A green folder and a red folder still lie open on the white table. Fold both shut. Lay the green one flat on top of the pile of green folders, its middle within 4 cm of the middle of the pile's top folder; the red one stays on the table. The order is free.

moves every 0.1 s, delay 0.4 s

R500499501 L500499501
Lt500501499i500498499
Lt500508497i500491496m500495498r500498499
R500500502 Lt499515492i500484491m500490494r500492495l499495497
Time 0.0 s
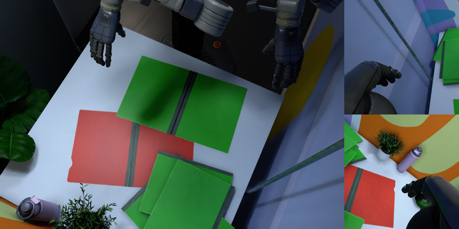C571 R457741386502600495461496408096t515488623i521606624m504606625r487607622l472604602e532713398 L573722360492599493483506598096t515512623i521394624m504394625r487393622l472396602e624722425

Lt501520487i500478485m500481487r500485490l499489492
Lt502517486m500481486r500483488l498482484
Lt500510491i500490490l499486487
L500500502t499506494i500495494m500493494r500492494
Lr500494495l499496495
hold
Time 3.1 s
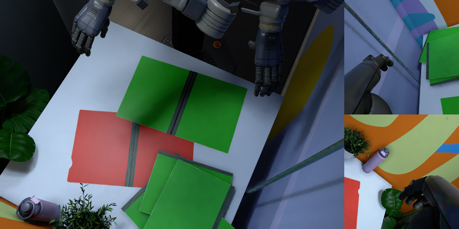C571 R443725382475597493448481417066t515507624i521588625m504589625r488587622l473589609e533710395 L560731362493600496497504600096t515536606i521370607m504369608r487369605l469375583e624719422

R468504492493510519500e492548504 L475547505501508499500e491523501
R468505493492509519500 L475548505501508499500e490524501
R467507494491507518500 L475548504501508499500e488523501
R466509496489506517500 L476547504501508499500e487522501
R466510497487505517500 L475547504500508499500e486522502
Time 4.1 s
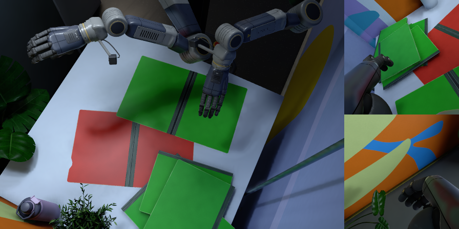C571 R404731373418556488456426450059t515510624i521584625m504584625r488585622l473586609e522761399 L532785365498600501529500596096t515536606i521370607m504369608r487369605l469375583e613747422

R488523521486488496500 L476547504500507499500e476515503
R495524524488487492500 L477546504500507499500e475513504
R501524526491487488500 L480542504500507500500e475512504
R507522527493487485500 L485537503500505500500e478510504
R512521526494488484500 L490532502500503500500
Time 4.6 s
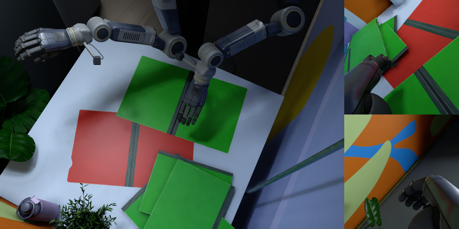C571 R390742379416541465468410470059t515510624i521584625m504584625r488585622l473586609e502788420 L518812367501600503543497590096t515536606i521370607m504369608r487369605l469375583e602756423

R514520525496489484500 L495526501
R514518524498490484500 L499521501
R513515521498492486500 L500518501
R511511516499494488500 L501515501
R508508510500496492500 L502515502
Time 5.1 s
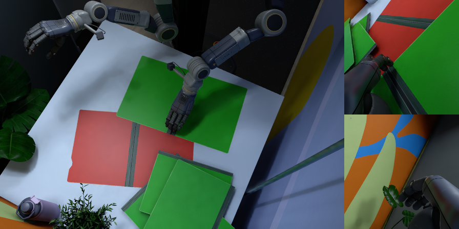C571 R393756392439553441452416474059t515510624i521584625m504584625r488585622l473586609e495797445 L509834369503600504552496585096t515536606i521370607m504369608r487369605l469375583e590762426

R504506505500498495500 L502515502m501505505
hold
R500501499 Lt500499501i501501501m501508506
Li501501502m500509507
Lm500511508
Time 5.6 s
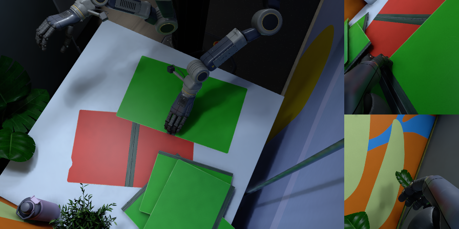C571 R400763400458562433439427470059t515510624i521584625m504584625r488585622l473586609e495798453 L508839368500600500552500585096t515537606i521370606m504365604r487369605l469375583e587765428

R500500499 Lt500498502i501502502m500511508
Lm501513508
Lm501513508
Lt500498503m501514508
L504514504505500497500t500497503i502501501m500515509
R503503502500499497500 L506514506m500516509
R507506507501498493500 L509513508t500497503m501517509
R514509514501497487500 L516513513t499497504m500519510
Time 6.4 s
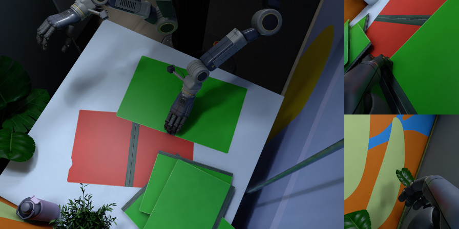C571 R400763401460563433438428470059t515510624i521584625m504584625r488585622l473586609e496798454 L508839368500600499552501585096t515537605i521370607m504365605r487369605l469375583e587765428

R522513521501496482500 L523512519i501502502m500519510e521506505
R529517528502496478500 L529511525i500503502m499520510e528508507
R534520532503497475500 L533511527m499521510e531511512
R536522531504498474500e507498517 L533511528i499503502m498522510e531511515
R536524530504499473500e511497522 L532510527t499498501m498523510e529510516
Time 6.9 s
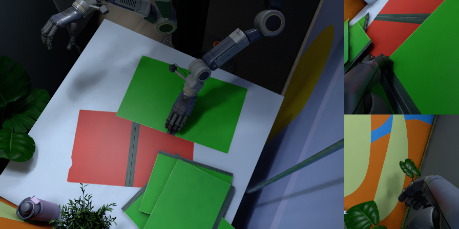C571 R405767405472568433429438467059t515510624i521584625m504584625r488585622l473586609e496798455 L510839370500600500552500585096t516537606i523369606m505365606r487369605l469375583e590766428

R536526529505501474500e517494531 L532510527i499502501m497523509e528510518
R537526528505502475500 L532510527t499499500e527509519
R538525527505504475500 L532511526505498497500i499500499e525507519
R539525526506505475500 L532511525i500498499m498517508e524505519
R539525525507506476500 L529511524t501500500i500498499e521503518
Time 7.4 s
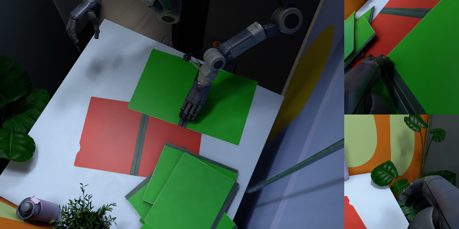C571 R422778420506576435411475462059t515510624i521584625m504584625r488585622l473586609e500797465 L523839380500600499553501585096t515536607i522371608m506369608r487369605l469375583e608771435

R539524525507507477500 L525511521t501500500m498516508e517501515
R540524525508509478500 L520511517m499515508e512500509
R540524525508511478500 L515510512t500501499
R540525524508512478500 L510503508
R541525523509513479500 L507493505
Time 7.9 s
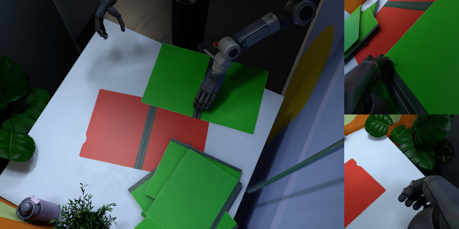C571 R447793437539571441408527472059t515510624i521584625m504584625r488585622l473586609e517788482 L539838392499600498552502585096t515535607i521370607m503372608r487369605l469375583e623776447

R541524524510515479500 L504479503m499515507
R542523524510516480500 L502468501m500507503
R542523524510517481500 L504471499500498500500m501491496e507487492
R542523523510518482500 L509482497498497501500m501487494e509493501
R539522521510518483500 L518484493495494501500m501486493
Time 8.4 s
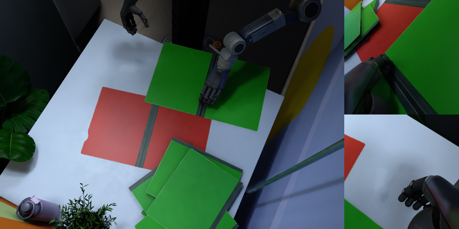C571 R471806450552561440424565500059t515510624i521584625m504584625r488585622l473586609e538773486 L544836396501600501551498586096t515536606i521370607m503382615r487369605l469375583e628775451

R535519519509516485500 L526480490492491502500
R526514515507511489500 L533475487490489503500
R516509510504507493500 L537472485488487504500
R507505505502504496500 L539470484487486504500e516502530
L539470483487486504500e513501528
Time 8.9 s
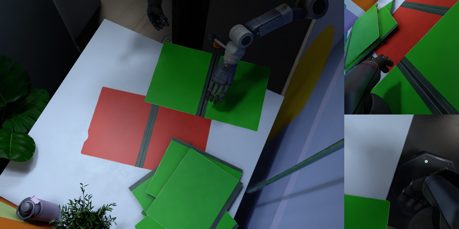C571 R494819462551554433457584535059t515510624i521584625m504584625r488585622l473586609e555757478 L550823393500600496545503589096t515536606i521370607m504372610r487369605l469375583e633771451

L535473484488488503500
R499500500 L530476487490489503500
L522482490492492502500
L514488494495495501500
L507494497497497501500
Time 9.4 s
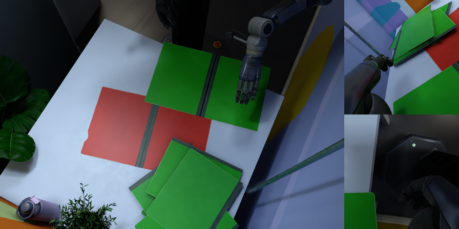C571 R501822465549553430470585543059t515510624i521584625m504584625r488585622l473586609e558753474 L571807383496596473520527594096t515536606i521370607m504370608r487369605l469375583e642773467

L502498499499499500500
hold
hold
hold
hold
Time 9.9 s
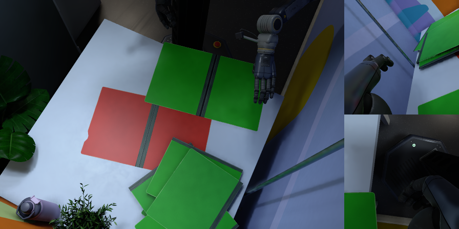C571 R501822465549553431469585543059t515510624i521584625m504584625r488585622l473586609e558753474 L580799379496592462509538592096t515536606i521370607m504370608r487369605l469375583e643774474

L498500501
R498500502
L498499501
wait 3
Lt509493506i500498499m500499500
L499500501t542467511i502495497m500494500r500498499
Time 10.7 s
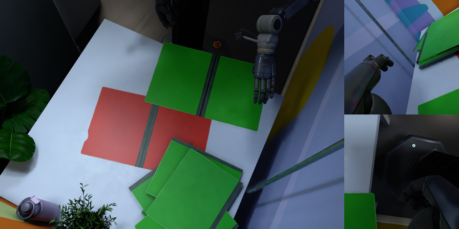C571 R500822465549553431469585543059t515510624i521584625m504584625r488585622l473586609e558753475 L580800379496593462509538592096t515536606i521370607m504370608r487369605l469375583e643774474

Lt564434501i504490493m500487499r498493498l497500501
Lt557406479i505489492m500483496r497491497l494501501
Lt515398461i503494495m500486495r496489494l492502502
Lt483421463i502496496m500493498
Lt470455480r498496497l496501501
Lt480484495m501499499l498501500
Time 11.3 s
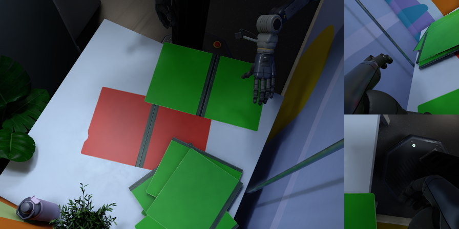C571 R500822465549553431469585543059t515510624i521584625m504584625r488585622l473586609e558753475 L580800379496593462509538592096t568493615i524362602m504359608r486364603l468375584e643775474

Lt488494500m501498498l499500500
L494502501500501500500l499499498
L487505501501503500500m500499499l499498498
L476511501502506499500l500500499
L466517500503509498500t501501500l500501500e492500480
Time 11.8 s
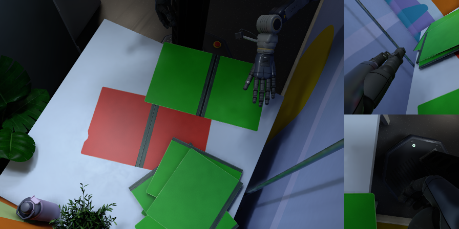C571 R500822465549553431469585543059t515510624i521584625m504584625r488585622l473586609e558753475 L580800379496593462509538592031t561398574i527356597m504349604r483355597l461379588e643775474

Re500502497 L457521501504512498500l500499498e489500474
L453524501504513498500t500500501e485501472
L451526501504513498500e481502472
L451526502504513499500e479501471
L452527502504513499500e477499471
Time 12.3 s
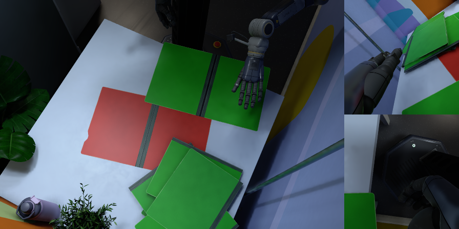C571 R500822465549553431469585543059t515510624i521584625m504584625r488585622l473586609e558753475 L568806379494594467520534592029t556396574i527356597m505347602r482355598l460379587e640775469

L453527501504513498500
L453527501504512498500
L455528501504512499500
L463528502504510499500
L473526502503508499500e477495482
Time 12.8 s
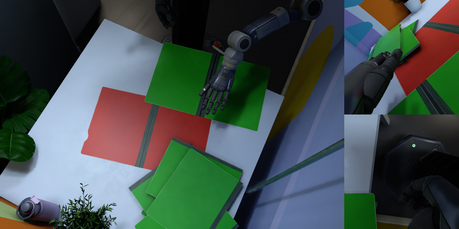C571 R500822465549553431469585543059t515510624i521584625m504584625r488585622l473586609e558754474 L541821380490597477544525586030t556396575i527356597m505347602r482355598l460377585e629775453

L485525503503505498500
L495525504503502498500
L498522504502500499500
L497519502502500499500
L492513499502499499500
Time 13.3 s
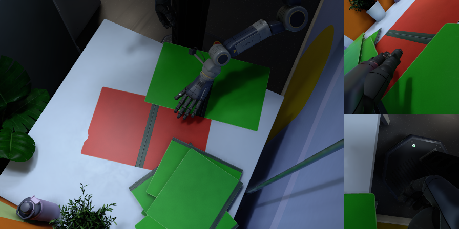C571 R500822465549553431469585543059t515510624i521584625m504584625r488585622l473586609e557753474 L521837381490599487561516578029t556396575i527356597m505347602r482355598l460377585e614773439

L488511497m500502503
L483510495503498499500m501502503
L481508493504497498500m501503504
L480507492504497497500m501505506r501503504e473490485
L481507491504497497500i500503503m502505507
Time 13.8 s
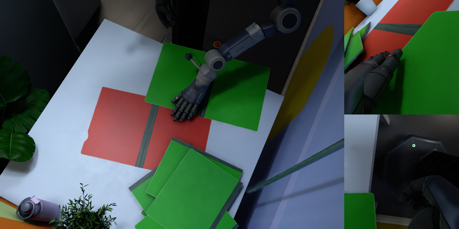C571 R500822466549553431469585543059t515510624i521584625m504584625r488585622l473586609e558753474 L518845382491599489560514578032t556396575i527355595m503343597r482354596l460377585e608775439

L481506491504497497500i500504505m502508510r501504505
L481506491505497497500m502507508r501505506
L482506492505497497500i500505505m502507509r501506506
L485507493505498497500m502508510r501504505
L489508496505499497500i501504505m502509510r501505505
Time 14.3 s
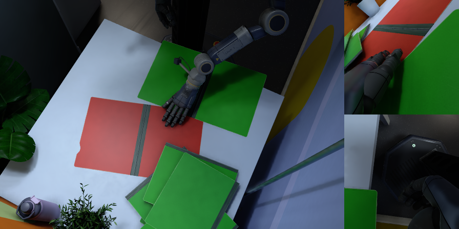C571 R500822465549553430469585543059t515510624i521584625m504584625r488585622l473586609e558754474 L508846377491599488556515582033t556396575i527354594m504342596r482352594l460377585e596774435

L493508498505499497500i501504505m502508509r501505505
L497508500r501505505
Lm502510510
Lm503510511r501505505
hold
